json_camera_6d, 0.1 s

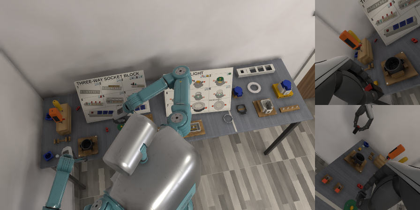R -211 100 1501, 4 49 87, -99 12 -2, 13, tips 15 27 124, 16 67 125, 7 44 63. L -462 291 1411, 4 50 87, 51 74 -44, 13, tips 15 -33 124, 21 -61 125, 4 -61 125. Base. Camera 1498, -4 -49 -87
{"right": {"position": [-0.211, 0.100, 1.501], "rotation": [0.110, 0.863, -0.492, -0.993, 0.117, -0.017], "gripper": 0.013, "thumb": [0.015, 0.027, 0.124], "index": [0.016, 0.067, 0.125], "middle": [0.007, 0.044, 0.063]}, "left": {"position": [-0.462, 0.291, 1.411], "rotation": [0.859, -0.458, 0.227, 0.510, 0.737, -0.444], "gripper": 0.013, "thumb": [0.015, -0.033, 0.124], "index": [0.021, -0.061, 0.125], "middle": [0.004, -0.061, 0.125]}, "base": [0.000, 0.000, 0.000]}

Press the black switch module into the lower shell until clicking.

{"right": {"position": [-0.211, 0.100, 1.501], "rotation": [0.110, 0.864, -0.492, -0.993, 0.117, -0.017], "gripper": 0.000, "thumb": [0.017, 0.037, 0.122], "index": [0.017, 0.056, 0.122], "middle": [0.007, 0.045, 0.062]}, "left": {"position": [-0.435, 0.306, 1.397], "rotation": [0.952, -0.287, 0.111, 0.304, 0.821, -0.484], "gripper": 0.000, "thumb": [0.016, -0.048, 0.119], "index": [0.020, -0.052, 0.122], "middle": [0.004, -0.056, 0.123]}, "base": [0.000, 0.000, 0.000]}
